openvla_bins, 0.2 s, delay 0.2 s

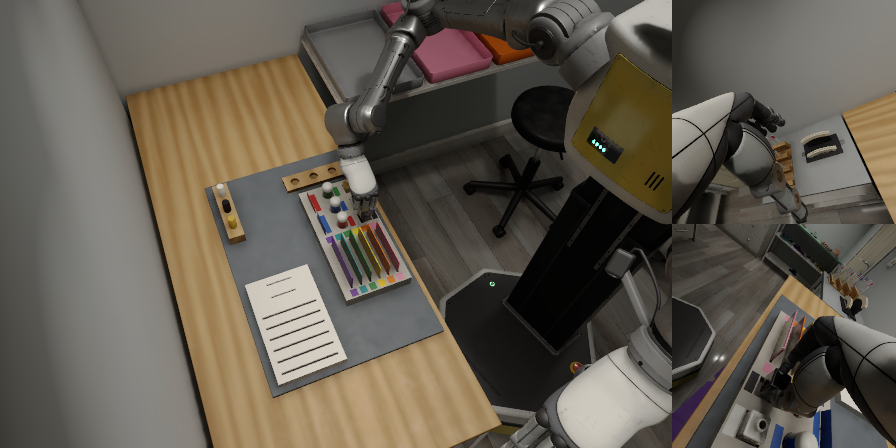R 74 -44 1330, 1 60 80, 34 75 -56, 13, tips 15 29 134, 16 67 135, 7 49 67, -11 47 60. L 232 224 574, 0 57 82, 81 -48 34, 104, tips 9 10 133, 25 -112 135, 7 -113 135, -11 -113 131. Base. Camera 1156, 0 -57 -82

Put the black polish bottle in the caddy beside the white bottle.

128 129 130 126 131 116 0 127 128 128 128 128 128 128 128 128 128 128 128 128 128 128 128 128 128 255 128 128 128 128 128 128 128 128 128 128 128 128 128 128 128
